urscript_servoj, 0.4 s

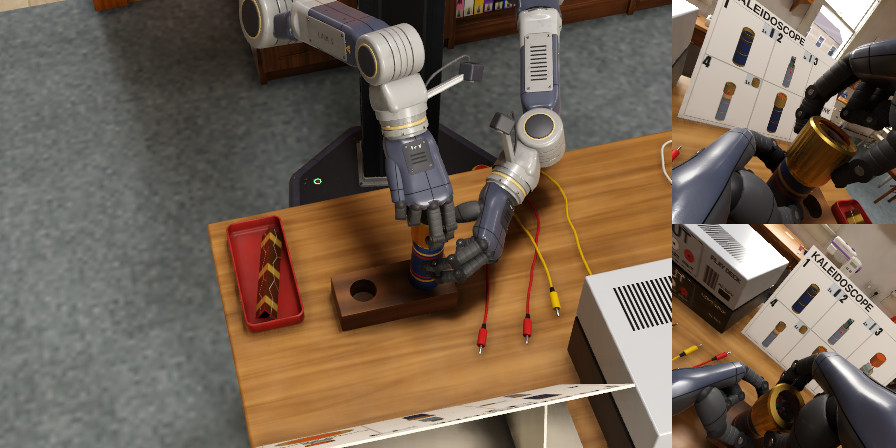R joints -3 36 -27 78 7 -75 16, 579 -13 170, 0 1 -100, 96 27 0, 43, tips 14 18 124, 24 76 125, 5 75 125, -9 41 57, -21 40 52. L joints -14 15 9 62 77 -33 -12, 580 -14 97, 17 -91 -37, -98 -18 0, 35, tips 15 -21 124, 24 -70 125, 6 -72 125, -10 -43 56, -22 -42 51. Torso joints 647. Base. Camera 1470 -126 1311, -62 -1 -79, 4 100 -4
servoj([-0.0588, 0.6318, -0.4769, 1.3696, 0.1210, -1.3081, 0.2845]) # right
rq_move(141) # right
set_thumb([0.014, 0.018, 0.124]) # right
set_index([0.024, 0.076, 0.125]) # right
set_middle([0.005, 0.075, 0.125]) # right
set_ring([-0.009, 0.041, 0.057]) # right
set_little([-0.021, 0.040, 0.052]) # right
servoj([-0.2494, 0.2627, 0.1515, 1.0754, 1.3385, -0.5756, -0.2074]) # left
rq_move(162) # left
set_thumb([0.015, -0.021, 0.124]) # left
set_index([0.024, -0.070, 0.125]) # left
set_middle([0.006, -0.072, 0.125]) # left
set_ring([-0.010, -0.043, 0.056]) # left
set_little([-0.022, -0.042, 0.051]) # left
set_torso([0.647])
set_base([0.000, 0.000, 0.0000])

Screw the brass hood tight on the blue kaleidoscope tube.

servoj([-0.3445, 0.7675, -0.4046, 1.1293, -0.3389, -1.6444, 1.2040]) # right
rq_move(180) # right
set_thumb([0.019, 0.053, 0.113]) # right
set_index([0.021, 0.056, 0.120]) # right
set_middle([0.005, 0.058, 0.119]) # right
set_ring([-0.010, 0.042, 0.057]) # right
set_little([-0.021, 0.041, 0.052]) # right
servoj([-0.2494, 0.2627, 0.1517, 1.0746, 1.3376, -0.5752, -0.2069]) # left
rq_move(200) # left
set_thumb([0.017, -0.056, 0.112]) # left
set_index([0.022, -0.054, 0.121]) # left
set_middle([0.006, -0.054, 0.118]) # left
